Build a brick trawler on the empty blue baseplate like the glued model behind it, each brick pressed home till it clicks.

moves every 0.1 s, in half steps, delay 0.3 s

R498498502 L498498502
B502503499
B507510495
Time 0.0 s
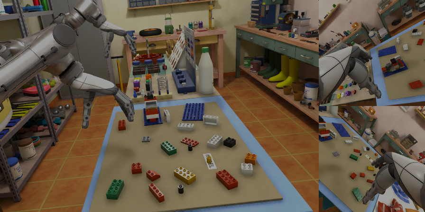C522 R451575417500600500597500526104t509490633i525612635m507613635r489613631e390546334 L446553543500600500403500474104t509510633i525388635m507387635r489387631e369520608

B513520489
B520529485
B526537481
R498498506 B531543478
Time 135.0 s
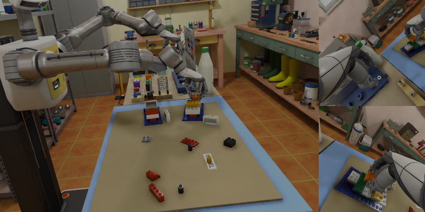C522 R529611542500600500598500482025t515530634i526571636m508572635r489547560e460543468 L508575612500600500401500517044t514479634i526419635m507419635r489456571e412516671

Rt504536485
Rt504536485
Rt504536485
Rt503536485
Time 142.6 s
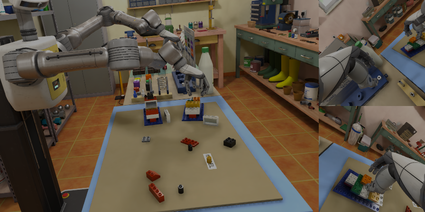C522 R529606541500600500598500481039t514523634i526578635m507578635r489543569e460541468 L508575612500600500401500517044t514479634i526419635m507419635r489456571e412516671

R497498494t500503500i500496500m500497500r500500501
R494498491t501504500i500494500m500495500
R494500491t501504500i500494500
Rt501504500i500494500m500495500
Rt501504500i500494500m500495500
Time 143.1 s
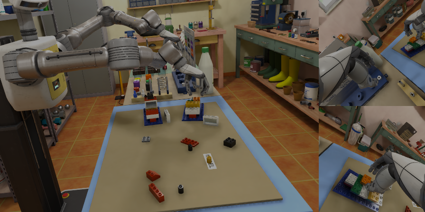C522 R529606541500600500598500481035t514525634i526576636m507577635r489544571e460540468 L508575612500600500401500517044t514479634i526419635m507419635r489456571e412516671

Ri500494500m500495500
Rt501504500i500494500m500495500
Ri500494500m500495500
Rt501504500i500494499m500495500
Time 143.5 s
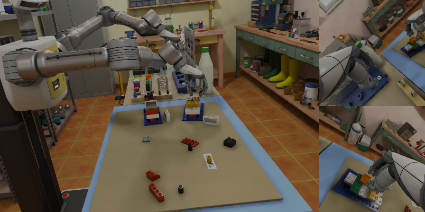C522 R529607540500600500598500481023t515530634i526568636m507570635r489544571e460541467 L508575612500600500401500517044t514479634i526419635m507419635r489456571e412516671

Rt501504500i500494499m500495500
R498500498t501504500i500494500m500495500
R498508498t501504500m500495500
R498514498t501504500i500497500m500495500
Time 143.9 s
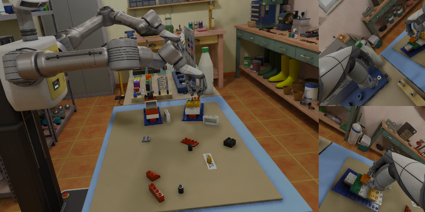C522 R529606540500600500598500481012t516534634i526560635m507564635r489544571e460541467 L508575612500600500401500517044t514479634i526419635m507419635r489456571e412516671

R498516498t501504501m500495500
R498514498t501504501
R495516497t501505500
R495518497
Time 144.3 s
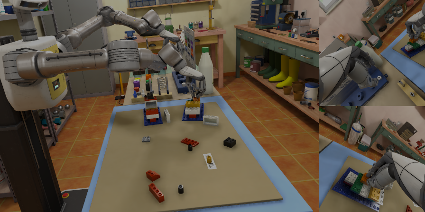C522 R529609540500600500598500481001t517539634i526555635m507558635r489544571e460542467 L508575612500600500401500517044t514479634i526419635m507419635r489456571e412516671

R499516496t501507497i499498499m500498499r500500499e501508506
Rt501508497m500497499r500500497e501504506
Rt501508497
R500506498t501509497i500498499r500500497
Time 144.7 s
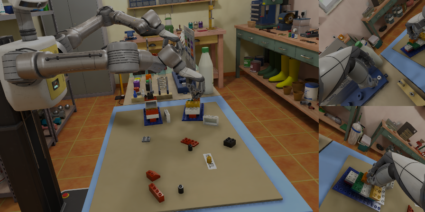C522 R528610540500600500598500481000t517542635i525553635m506554635r489544571e460543467 L507574612500600500401500517044t514479634i526419635m507419635r489456571e412516671

R500490498t501510497i500497499m500497499r500500497
R500478498t501511496r500500497
R497476496t501512497i499496499m499496498r500500497
R495482497t501511497r500501497
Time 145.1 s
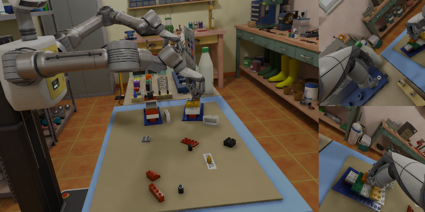C522 R528610540500600500598500481000t517542634i525553634m507553635r489544568e460542467 L508575612500600500401500517044t514479634i526419635m507419635r489456571e412516671

Rt501511496i498495498m500496498
Rt501513495i498494497m500495497r500501498
R498500498t501514495i497493497r500501498
Rt501515494m499495497
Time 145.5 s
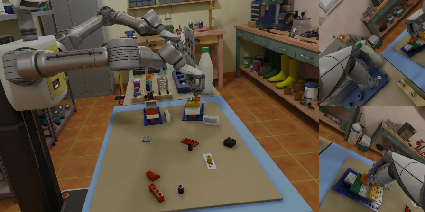C522 R528606540500600500598500481000t518545634i526554635m506552634r489544564e460540467 L508575612500600500401500517044t514479634i526419635m507419635r489456571e412516671

Rt501515494i497492497r500501498
Rt500507497i499495498m500498499r500501497
Rt501504498i500499499
Rt498491502i501514504m499494492r500500499
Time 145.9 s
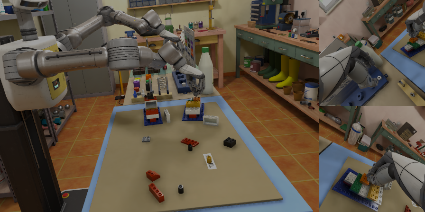C522 R528606540500600500598500481000t518546634i525555635m506552634r489546562e460540467 L508575612500600500401500517044t514479634i526419635m507419635r489456571e412516671

Rt495474504i499534505m499488473r500499503
Rt493459503i496546501m500491457r500499507
Rt493456498i491540496m501500460r500498507
Rt495468495i493525495r500499506
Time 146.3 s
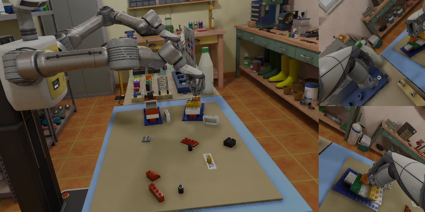C522 R528606540500600500598500481000t517541635i526564638m505548629r489546559e460540467 L508575612500600500401500517044t514479634i526419635m507419635r489456571e412516671

Rt498484496i495513496r500499506
Rt499494498m500502497
Rm500502497
R490498489500494500500t501505500i499498500
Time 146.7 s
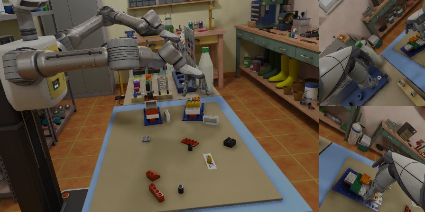C522 R528606540500600500598500481066t509493634i518607636m506545584r489544568e460540467 L508575612500600500401500517044t514479634i526419635m507419635r489456571e412516671

R478496475500482500500t501508501i499494500
R459496458500468500500t502511501i500492500
R443494441502456500500t502510501i500495499e473488397
R433496428502446500500t502511498i500497498e460482383
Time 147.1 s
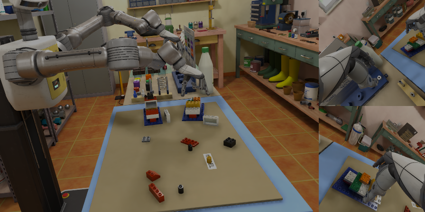C522 R527606539500600500599500484066t509494633i516606636m506547581r489544571e460540465 L508575612500600500401500517044t514479634i526419635m507419635r489456571e412516671

R429498427500442500500t502510495i500495499
R429500427500442502500t502509492i500493496
R429508427500444502500t502509491i500490493
R431516428500444502500t502509493i500490490
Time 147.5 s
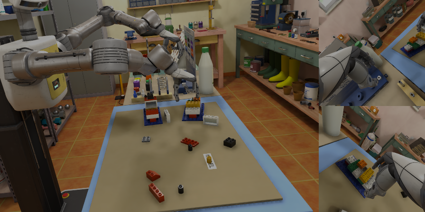C522 R515606526501600500598499519049t512507633i516598636m506547581r489544571e454537444 L508575612500600500401500517044t514479634i526419635m507419635r489456571e412516671

R431520428500444502500t501503496i500491492
R431520428500444502500t500501498i500496495
R432522430500444502500i500496498e445460450
R432522430500444502500t500501500
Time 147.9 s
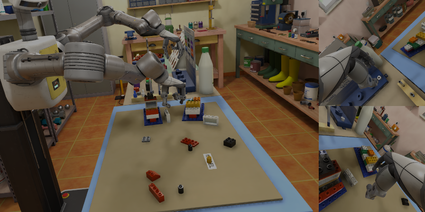C522 R500608511501600500581500558030t514519623i516585627m506547581r489544571e441535421 L508575612500600500401500517044t514479634i526419635m507419635r489456571e412516671

R434522430500444502500t500502500
R436522430498444502500t500500501
R434522432498446500500t500503500i501496499m500500499r500500499
R440518443500454502500t500501500i500500501r500499500
